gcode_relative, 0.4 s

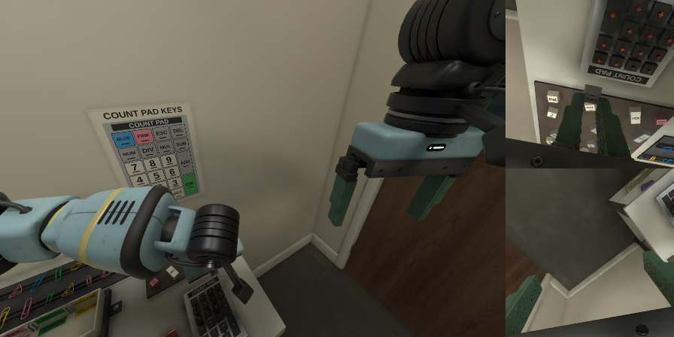R 384 -197 305, 0 0 -100, 0 100 0, 110. L 473 69 72, 35 17 -92, -45 89 0, 15. Base. Camera 224 -8 473, 87 -7 -49, -9 -100 0

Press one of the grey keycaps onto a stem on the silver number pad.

T2 G91 G1 X-15.9 Y-7.1 Z-5.0 A0.0 B0.2 C0.7 S12.7
